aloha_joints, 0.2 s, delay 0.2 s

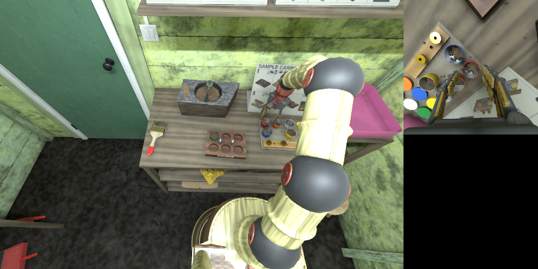R joints 17 31 30 75 0 44 29, 656 -184 890, 0 0 -100, 71 70 0, 64. Torso joints 244. Base. Head 2 60. Camera 47 191 1719, 50 2 -87, 3 -100 0
[0.289, 0.536, 0.525, 1.311, 0.005, 0.767, 0.500, 0.48, 0.244, 0.000, 0.000, 0.000, 0.031, 1.040]

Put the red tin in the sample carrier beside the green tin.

[0.288, 0.546, 0.528, 1.305, 0.005, 0.760, 0.501, 0.48, 0.244, 0.000, 0.000, 0.000, 0.030, 1.040]
